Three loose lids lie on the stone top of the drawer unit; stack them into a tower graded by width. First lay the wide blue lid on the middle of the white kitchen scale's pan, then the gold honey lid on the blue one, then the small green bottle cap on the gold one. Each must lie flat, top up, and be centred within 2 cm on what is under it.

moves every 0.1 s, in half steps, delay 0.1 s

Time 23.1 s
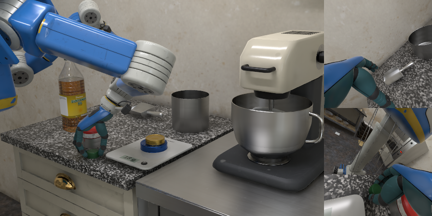C516 R447612531500600500400500490029t516524624i521568625m504569625e492539464 L459565620500600500437500423096t515512623i521394624m504394625e373562602

R525446503500510500500t501514497
R550438505500518500500
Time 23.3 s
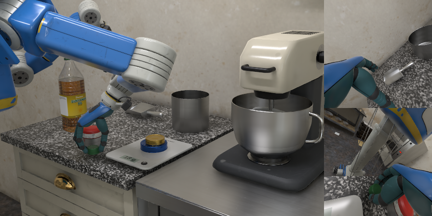C516 R448608532500600500400500491029t516524624i522567625m504569625e493537463 L459565620500600500437500423096t515512623i521394624m504394625e373562602

R575442508500528500500
R591452508500534500500
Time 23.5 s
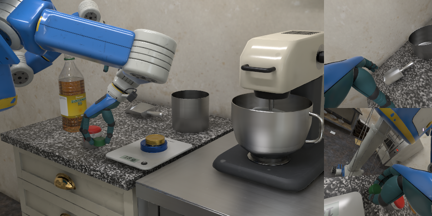C516 R457601533500600500400500502029t516524624i522567625m504569625e493530459 L458565620500600500437500423096t515512623i521394624m504394625e373562602

R598462507500536500500
R600470508500536500500
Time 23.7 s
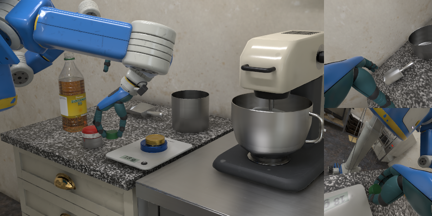C516 R464598533500600500401500512029t516524624i522567625m504569625e493527457 L459565620500600500437500423096t515512623i521394624m504394625e373562602

R601474511500536500500e500472487
R597480509499534497500
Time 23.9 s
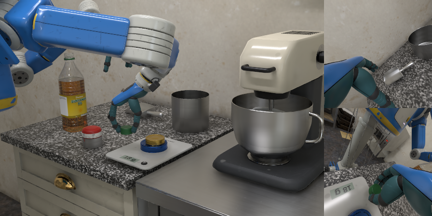C516 R475595534499600500403499524029t516524624i522567625m504569625e493524455 L459565620500600500437500423096t515512623i521394624m504394625e373562602

R586492509499526497500
R567506507501518498500
